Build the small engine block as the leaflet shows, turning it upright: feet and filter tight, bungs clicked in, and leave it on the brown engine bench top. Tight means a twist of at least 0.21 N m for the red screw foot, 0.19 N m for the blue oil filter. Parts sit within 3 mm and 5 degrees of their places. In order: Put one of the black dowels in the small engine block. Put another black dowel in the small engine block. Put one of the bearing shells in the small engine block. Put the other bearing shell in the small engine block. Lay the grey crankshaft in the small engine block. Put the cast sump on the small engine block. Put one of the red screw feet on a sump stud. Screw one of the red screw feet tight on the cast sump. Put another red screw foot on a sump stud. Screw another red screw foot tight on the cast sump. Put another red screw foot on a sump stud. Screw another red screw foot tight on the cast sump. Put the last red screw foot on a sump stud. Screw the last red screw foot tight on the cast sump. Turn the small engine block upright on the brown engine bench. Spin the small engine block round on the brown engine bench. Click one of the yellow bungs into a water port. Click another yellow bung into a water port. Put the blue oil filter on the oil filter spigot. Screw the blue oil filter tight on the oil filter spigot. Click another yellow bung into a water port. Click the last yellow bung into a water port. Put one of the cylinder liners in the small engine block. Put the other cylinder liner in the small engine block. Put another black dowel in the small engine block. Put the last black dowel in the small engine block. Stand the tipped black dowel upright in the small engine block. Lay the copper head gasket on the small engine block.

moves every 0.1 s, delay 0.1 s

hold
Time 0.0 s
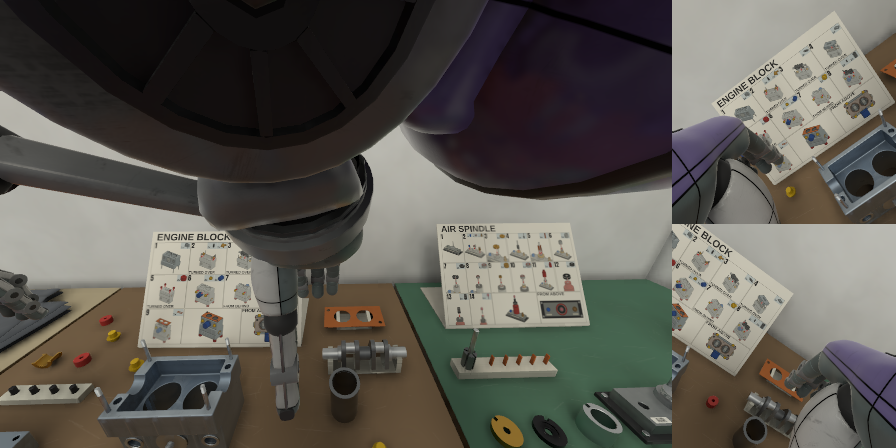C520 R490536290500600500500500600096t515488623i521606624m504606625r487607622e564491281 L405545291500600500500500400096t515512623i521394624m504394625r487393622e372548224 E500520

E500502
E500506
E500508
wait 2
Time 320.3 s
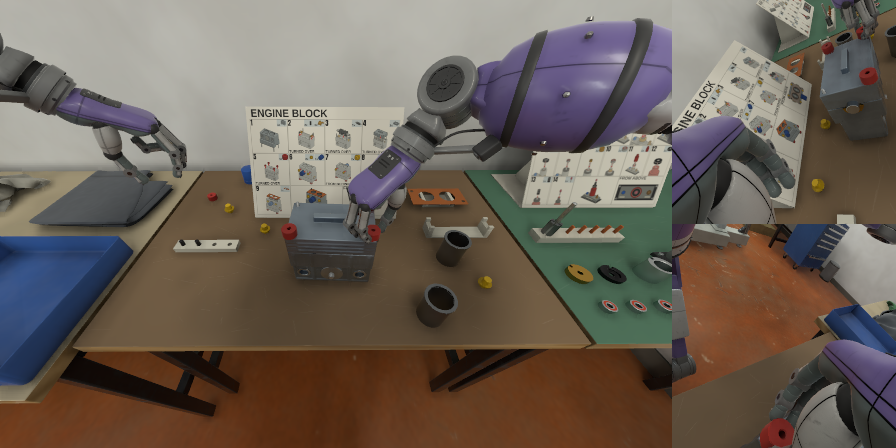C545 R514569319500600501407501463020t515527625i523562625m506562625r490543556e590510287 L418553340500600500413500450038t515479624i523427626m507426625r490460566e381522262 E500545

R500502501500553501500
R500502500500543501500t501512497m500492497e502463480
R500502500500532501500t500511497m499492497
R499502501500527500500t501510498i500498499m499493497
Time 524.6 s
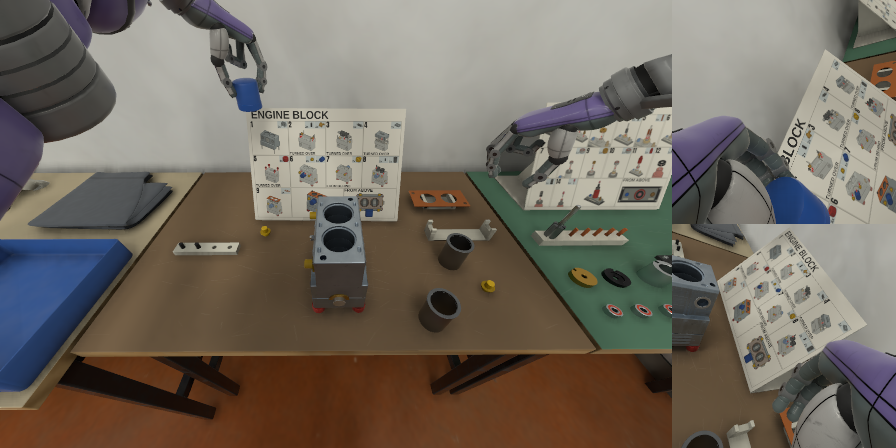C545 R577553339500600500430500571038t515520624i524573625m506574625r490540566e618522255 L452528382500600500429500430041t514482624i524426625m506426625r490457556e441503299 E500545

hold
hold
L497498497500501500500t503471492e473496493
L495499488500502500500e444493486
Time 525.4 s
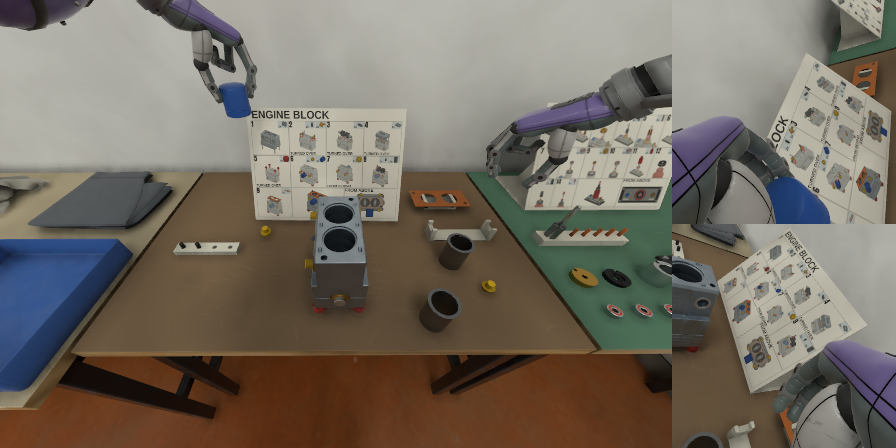C545 R577553339500600500430500571038t515520624i524573625m506574625r490540566e618522255 L447528369499600500423500436041t514482624i524426625m506426625r490457556e410500287 E500545

L485499453499508499500
L485498454499508500500
L486498456499508500500
L487498460499508499500
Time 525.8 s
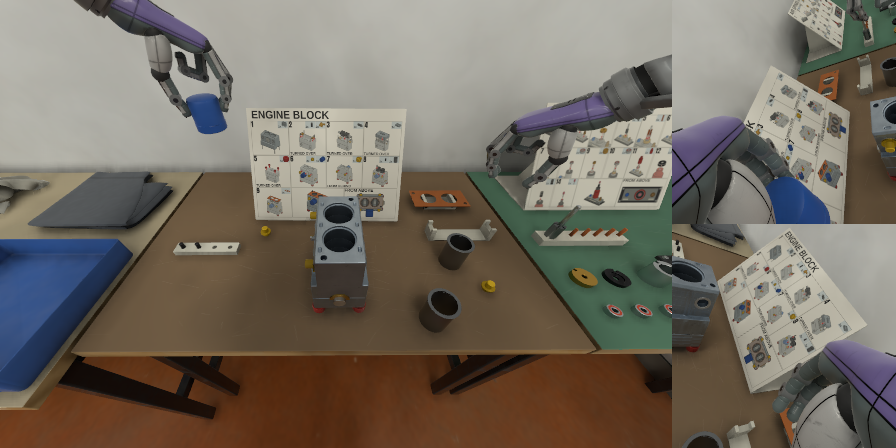C545 R577553339500600500430500571038t515520624i524573625m506574625r490540566e618522255 L442528352499600501417500444041t514482624i524426625m506426625r490457556e397502277 E500545

L490499471499506499500
L494499482499504500500
L498499492
hold
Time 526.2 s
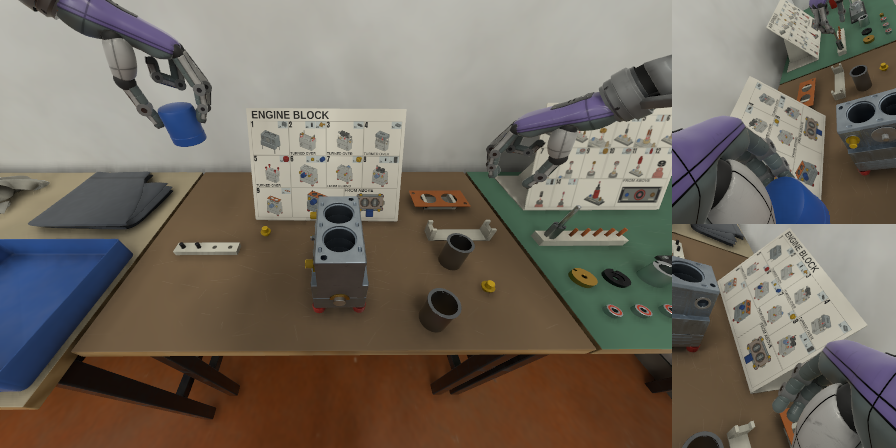C545 R577553339500600500430500571038t515520624i524573625m506574625r490540566e618522255 L438528341500600500413500450041t514482624i524426625m506426625r490457556e389504269 E500545

hold
hold
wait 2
L502500499500501498500e499498497
L508498497500503495500e499498497
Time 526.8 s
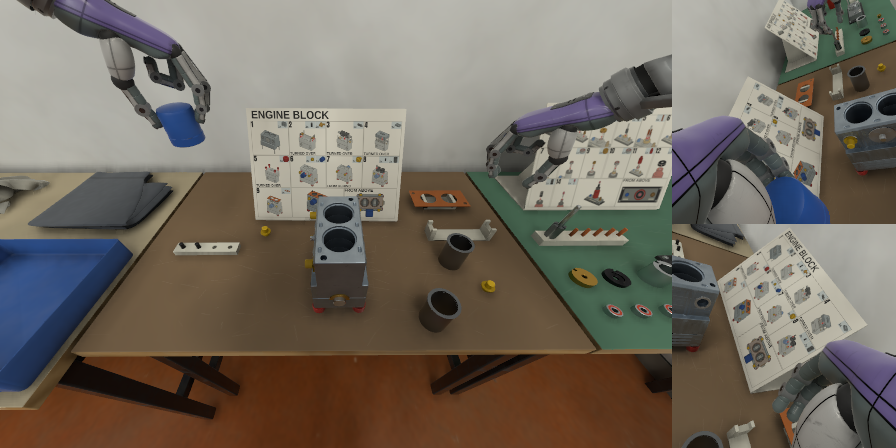C545 R577553339500600500430500571038t515520624i524573625m506574625r490540566e618522255 L439528341501600500413500451041t514482624i524426625m506426625r490457556e389504268 E500545

L516496496500504491500e500496498
L523493495499505487500t504471492e501497500
L528489494498506482500e500498498
L529486494497505478500e500498499
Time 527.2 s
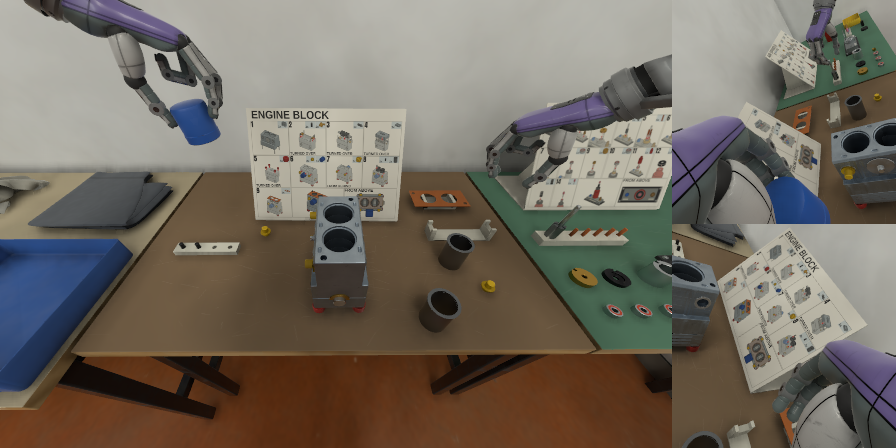C545 R577553339500600500430500571038t515520624i524573625m506574625r490540566e618522255 L446526339515599498411513456041t515482624i524426625m506426625r490457556e389503267 E500545

L528481496497502474500e498500497
L525477499497499472500e497501496
L519476502497496471500e496502496
L514475506497493471500e495502494
